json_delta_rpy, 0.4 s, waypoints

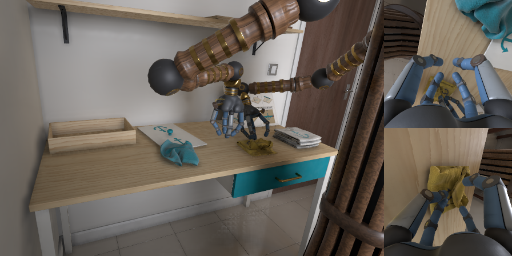R 547 -50 53, -58 0 -82, -57 71 40, 53, tips 0 -12 179, 61 0 179, 0 61 179, -14 0 179. L 466 197 130, 0 1 -100, 39 92 1, 40, tips 0 30 179, 30 0 179, 0 -30 179, -30 0 179. Base. Camera -416 814 498, 85 -42 -32, -42 -90 7

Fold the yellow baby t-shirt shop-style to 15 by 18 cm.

{"right": {"position": {"x": -8.9, "y": -0.5, "z": -6.8}, "rotation": {"roll": 0.1, "pitch": 0.0, "yaw": 0.0}, "thumb": {"thumb_x": 0.0, "thumb_y": -0.3, "thumb_z": -0.3}, "index": {"index_x": -0.1, "index_y": 0.0, "index_z": 0.1}, "middle": {"middle_x": 0.0, "middle_y": -0.5, "middle_z": -0.1}, "ring": {"ring_x": 1.7, "ring_y": 0.0, "ring_z": -1.2}}, "left": {"position": {"x": 0.0, "y": 0.0, "z": -0.1}, "index": {"index_x": -0.1, "index_y": 0.0, "index_z": 0.0}, "middle": {"middle_x": 0.0, "middle_y": 0.1, "middle_z": 0.0}, "ring": {"ring_x": 0.0, "ring_y": 0.0, "ring_z": 0.1}}}
